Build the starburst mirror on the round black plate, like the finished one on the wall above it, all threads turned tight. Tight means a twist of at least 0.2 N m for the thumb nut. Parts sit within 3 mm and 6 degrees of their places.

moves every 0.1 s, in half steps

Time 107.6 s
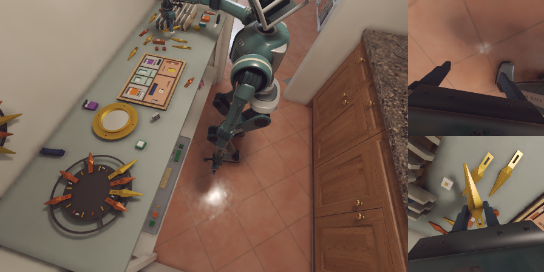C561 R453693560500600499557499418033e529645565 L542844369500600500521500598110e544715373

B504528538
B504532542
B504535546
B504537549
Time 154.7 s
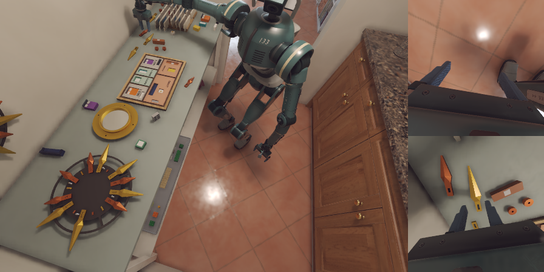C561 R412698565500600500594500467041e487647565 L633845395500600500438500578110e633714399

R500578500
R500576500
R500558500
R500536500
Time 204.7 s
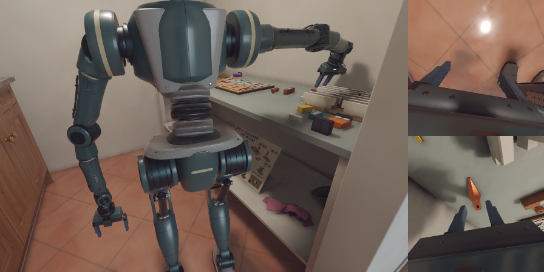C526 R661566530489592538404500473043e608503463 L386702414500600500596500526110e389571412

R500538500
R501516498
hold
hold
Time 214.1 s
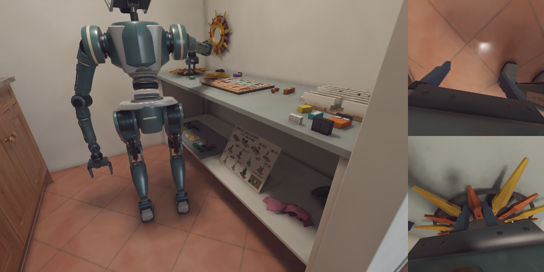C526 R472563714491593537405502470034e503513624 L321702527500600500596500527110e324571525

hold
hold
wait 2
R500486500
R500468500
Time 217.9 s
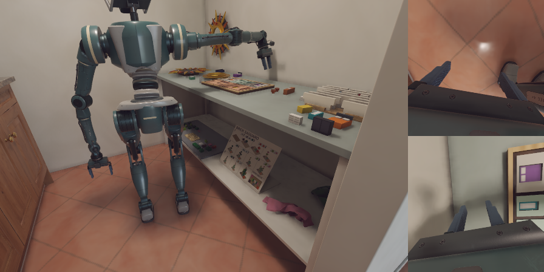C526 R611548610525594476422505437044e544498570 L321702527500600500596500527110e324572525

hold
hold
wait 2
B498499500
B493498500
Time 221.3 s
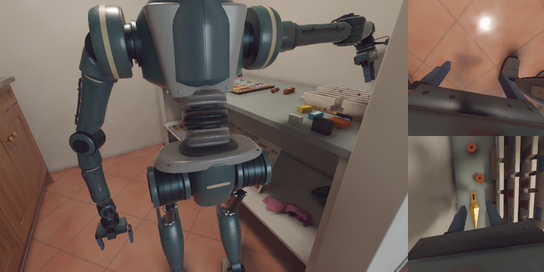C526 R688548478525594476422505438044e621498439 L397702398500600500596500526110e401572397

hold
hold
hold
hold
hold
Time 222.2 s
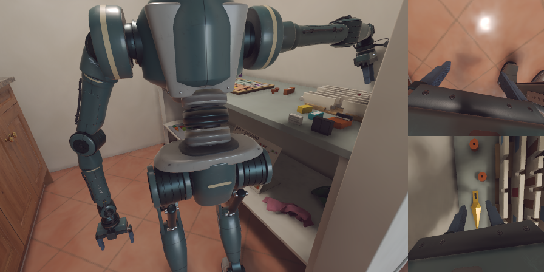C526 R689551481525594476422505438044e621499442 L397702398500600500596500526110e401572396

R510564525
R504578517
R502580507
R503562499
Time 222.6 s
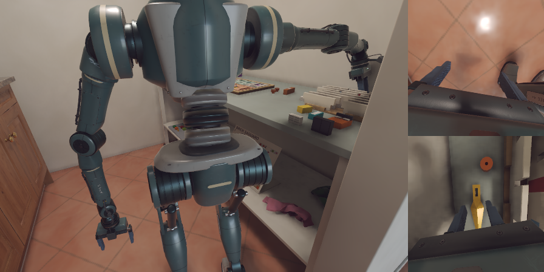C526 R690567484525594476422505437044e618504451 L397702398500600500596500526110e401571396

R501540498
R500518500
hold
R500502500500500500479
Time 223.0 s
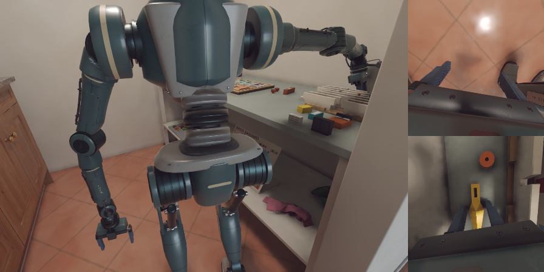C526 R691571484525594476422505437044e618506453 L397702398500600500596500526110e401571396

hold
hold
hold
hold
hold
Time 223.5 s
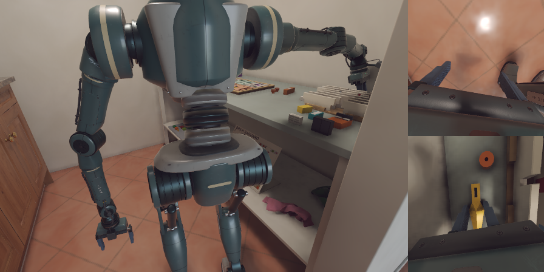C526 R690571484525594476422505438032e618506453 L397702398500600500596500526110e401572396

R499486502
R499470502
R501442498
R500422500
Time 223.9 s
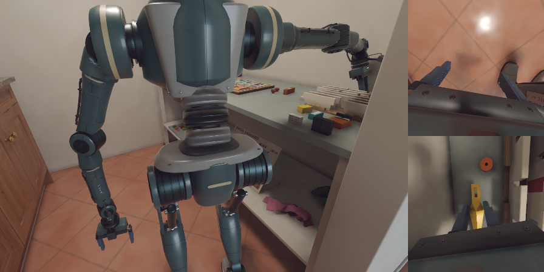C526 R690562484525594476422505437032e619504450 L398702398500600500596500526110e401572396

R497414503500498500500
R486424508500496500500
R463448520499494502500
R436474534501490503500
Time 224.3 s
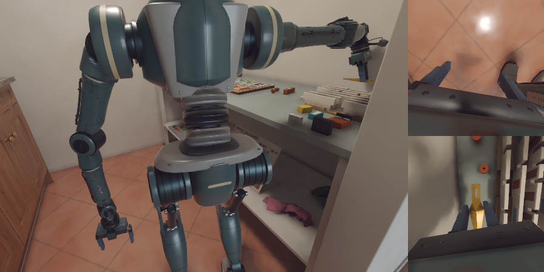C526 R685549487525594477424504435032e620500446 L397702398500600500596500526110e401571396

R412492546501484503500
R397500551501482503500
R392502555500482504500
R391502557500482504500
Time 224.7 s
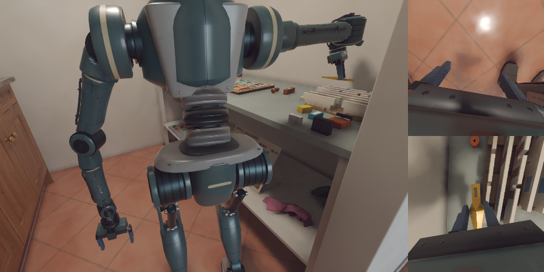C526 R664548498527594481433504426032e622498439 L397702398500600500596500526110e401571396

R391500557500480504500
R391500557501480503500
R393500556501482503500
R393502556501482503500
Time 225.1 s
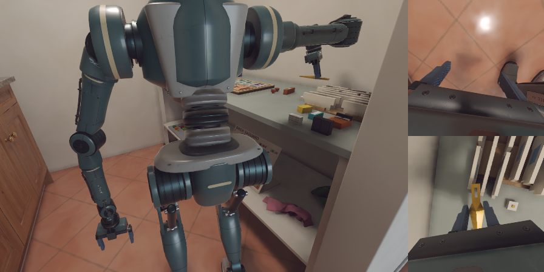C526 R642548510528595486444504417032e621499443 L397702398500600500596500526110e401571396

R393502556501482503500
R393500556501482503500
R393498556500480500500
R393498556500480500500
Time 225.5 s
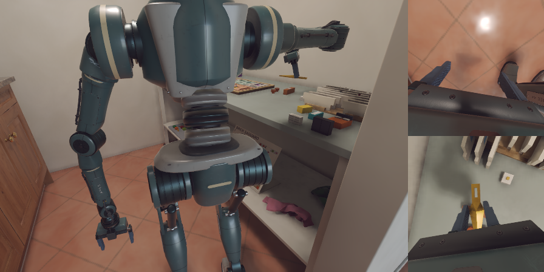C526 R620548522529595490456504410032e618502453 L398702398500600500596500526110e401571396

R393500556500482500500e472514564
R395500557500482500500e467510566
R395500557502480501500e460508568
R394500554502480501500
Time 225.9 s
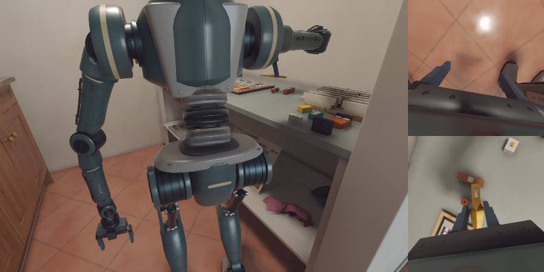C526 R598548534530595494469504405032e611505467 L397702398500600500596500526110e401572396

R394500554500482500500
R393500556500482500500
R393500556500480500500
R395500557501480498500
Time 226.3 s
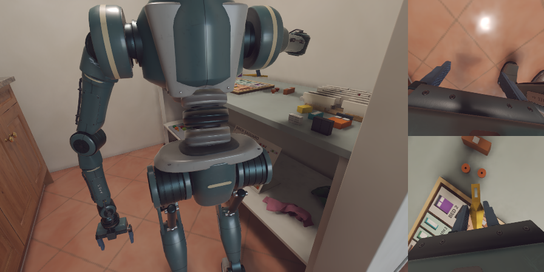C526 R576549546531595498482504402032e598507481 L397702398500600500596500526110e401572396

R395498557501482498500
R393498556501482498500
R394500554501480498500
R396500555503480499500
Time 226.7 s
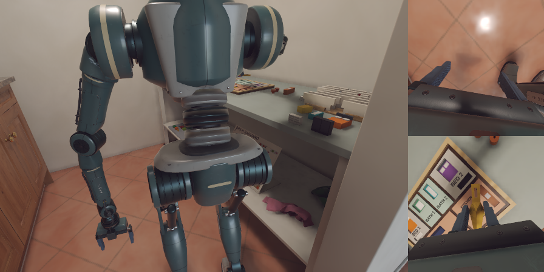C526 R554549558532595502496504400032e580507494 L398702398500600500596500526110e401572397

R399498554503482499500
R406498550501484496500
R430498538501486498500
R455500524501492498500
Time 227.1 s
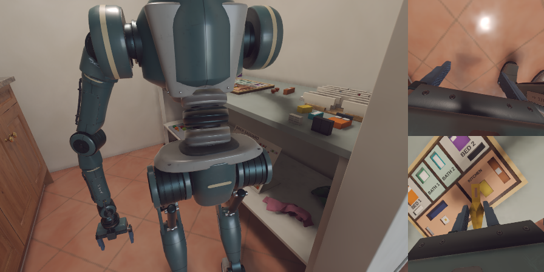C526 R537548567533594506507504400032e559505501 L397702398500600500596500526110e401571396

R481500512502496501500
hold
hold
hold
hold
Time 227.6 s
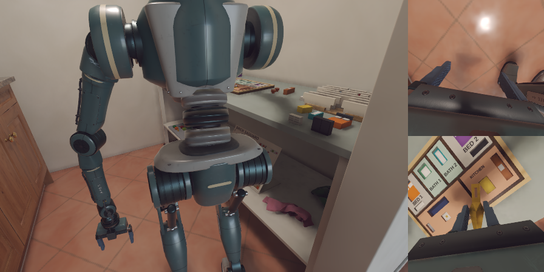C526 R535548568533594507508505400032e557505501 L397702398500600500596500526110e401572396

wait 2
R499500502
hold
R500500500
hold
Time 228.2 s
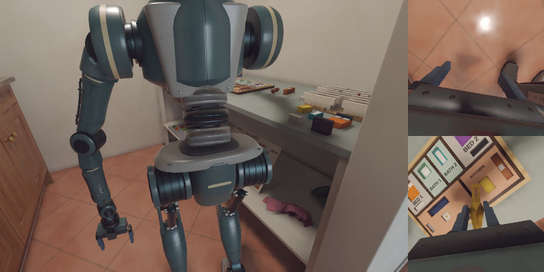C526 R535549568533594507508505400032e556505502 L398702398500600500596500526110e401572396

hold
B502500500
B505501500
B510503500
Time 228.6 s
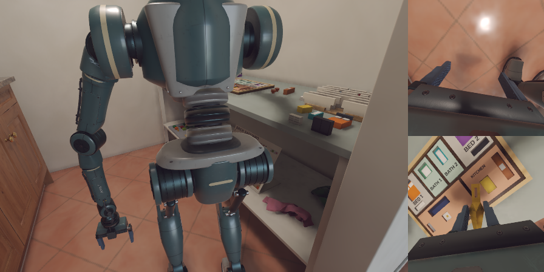C526 R534549570533594507508505400032e556505502 L397701399500600500596500526110e401572397

B516505500
B523506500
B528507501
R499500502498500499500 B533508501
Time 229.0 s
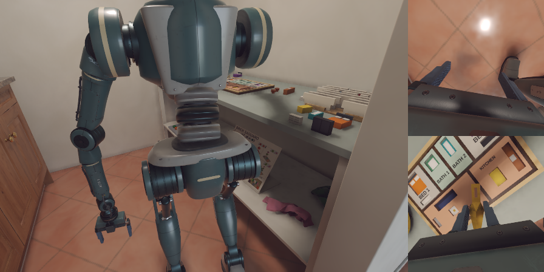C526 R529549579533594507508505400032e552505510 L392702408500600500596500526110e396572405

B538510500
B543511500
B547512501
B552513501
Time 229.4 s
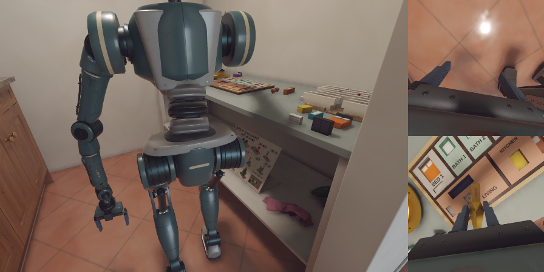C526 R519548595533594507508504400032e542504526 L382702424500600500596500527110e388572420

B556514500
B559515500
B562516501
B566517501
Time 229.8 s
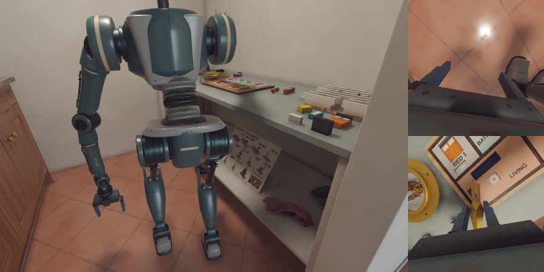C526 R506548618533594507508504400032e529504548 L370701447500600500596500527110e375572442

B568518501
B570518501
B572518501
B574519501
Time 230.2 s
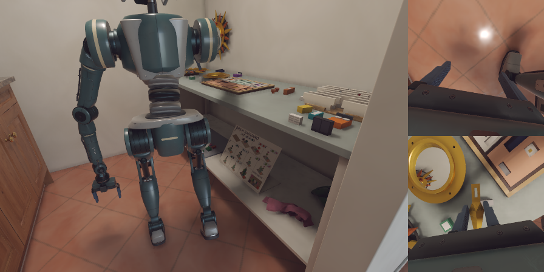C526 R491548645533594507508504400032e514504575 L354701473500600500596500527110e360571468

B574519501
B574519501
B574519501
B574519500
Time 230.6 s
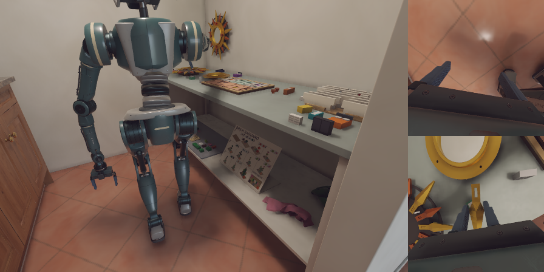C526 R474548673533594507509504400032e498504603 L338701501500600500596500527110e344571496

B573519500
B571518501
B569518501
B567517501
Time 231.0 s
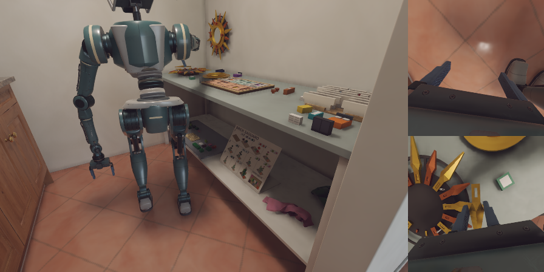C526 R458548700533594507509504400032e482504630 L323701527500600500596500527110e328571523

B565516501
B562516501
B558515501
B554514500
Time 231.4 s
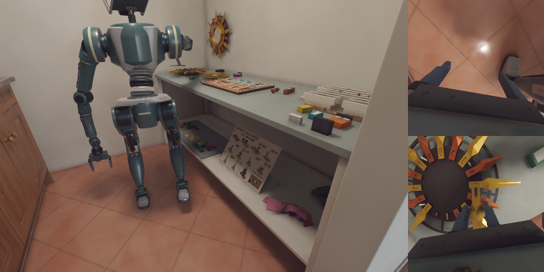C526 R444549723533594507509504401032e468504653 L310702550500600500596500528110e315571546

B550513500
B546512500
B541510501
B536509501
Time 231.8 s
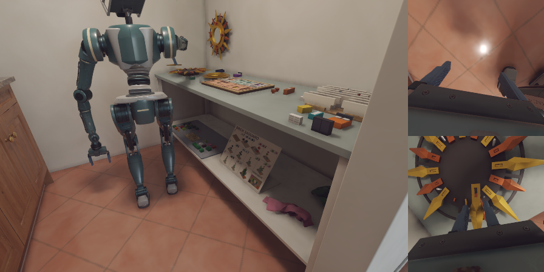C526 R435549739533594507509504401032e458504671 L300702566500600500596500528110e305571564

B531508501
B526507500
B521505500
B515504500
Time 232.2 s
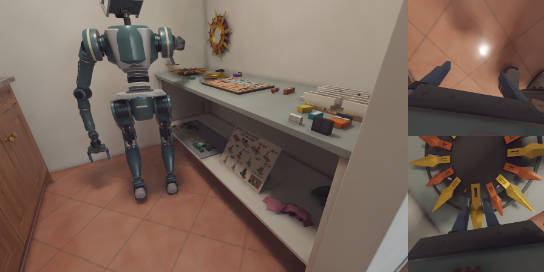C526 R429549749533594507509504401032e452504681 L295702576500600500596500528110e299571574

B509502500
hold
hold
hold
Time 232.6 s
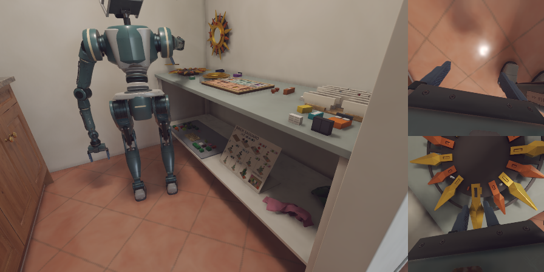C526 R429548750533594507509504401032e450504683 L294701577500600500596500528110e298571576

hold
hold
R504508495498500499500
R505520491
R508540490498502499500
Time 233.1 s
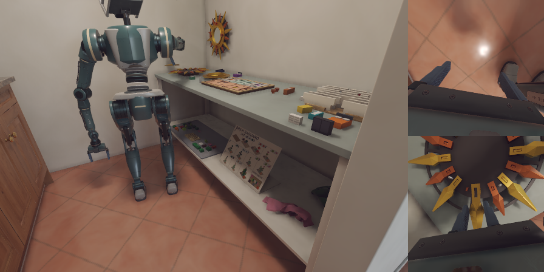C526 R429550749533594506509503400032e452506683 L294702577500600500596500528110e298572576

R505552493498502499500
R504548495
R501532498
R500516500
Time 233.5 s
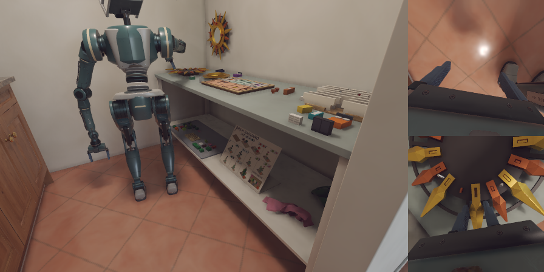C526 R430560748534594505508502400032e453510683 L294702577500600500596500528110e298572576

hold
hold
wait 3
R501498498
hold
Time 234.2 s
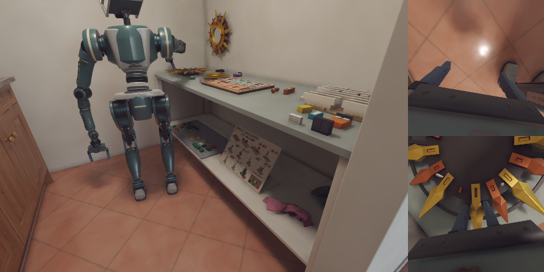C526 R430560748534594505508502400032e453510683 L294702577500600500596500528110e298572576

hold
hold
R500500500497500501500
hold
R499502502
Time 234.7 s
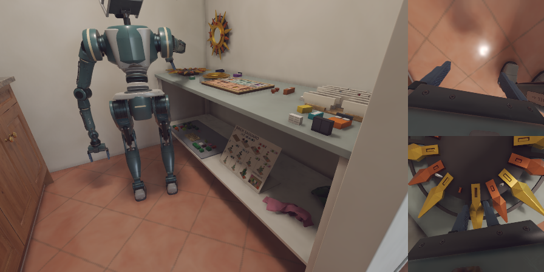C526 R430560748533594504509501400032e452510683 L294702577500600500596500528110e298572576

R501506503
R502510501
R500510500
R500508500
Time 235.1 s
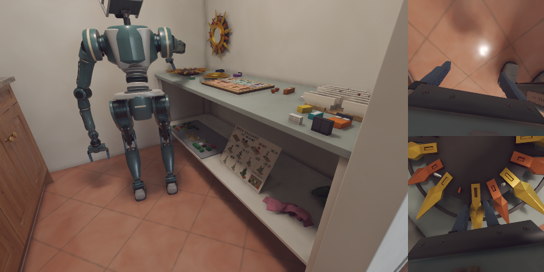C526 R430562748533594504508501400032e452511683 L294702577500600500596500528110e298572576

R500506500500500500510
hold
hold
hold
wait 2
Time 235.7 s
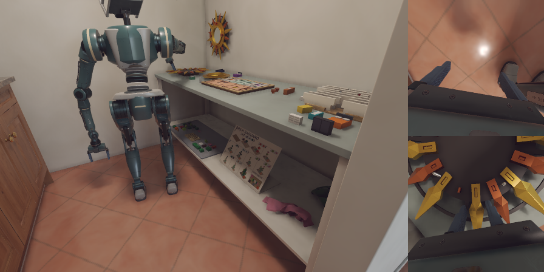C526 R430563748533594504508501400042e452511682 L294702577500600500596500528110e298572576

R500486500
R500468500
R505446498
R518436492500498500497
